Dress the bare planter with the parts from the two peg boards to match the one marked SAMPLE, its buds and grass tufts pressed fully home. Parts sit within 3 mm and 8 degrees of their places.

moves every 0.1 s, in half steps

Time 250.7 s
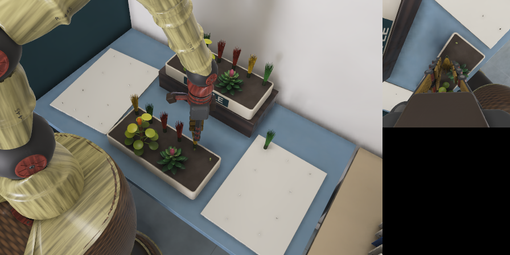C554 R510720405499600501503501400027e472558372

R497520497
R497512497
R497508497
R499504498
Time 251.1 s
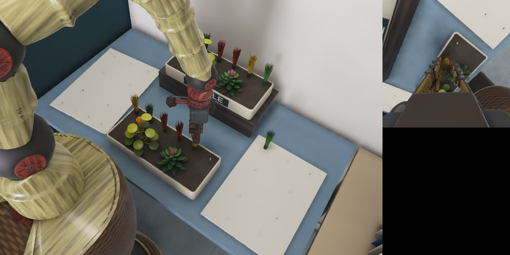C554 R510723405499600502502502400027e473560373

hold
hold
hold
R499502498
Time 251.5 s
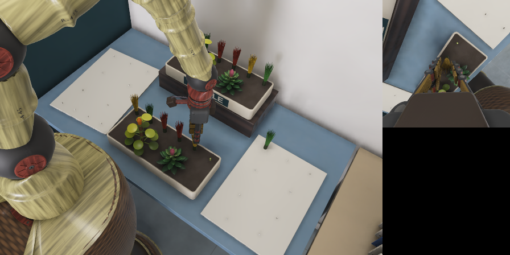C554 R511723405499600502502502400027e474561373

R496506498
R496512498
R496518498
R496522495
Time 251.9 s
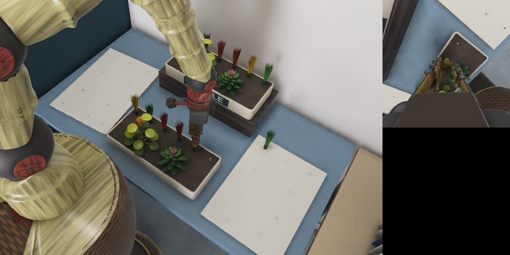C554 R510724405500600502502502400027e474562374

hold
hold
hold
hold
R496504498
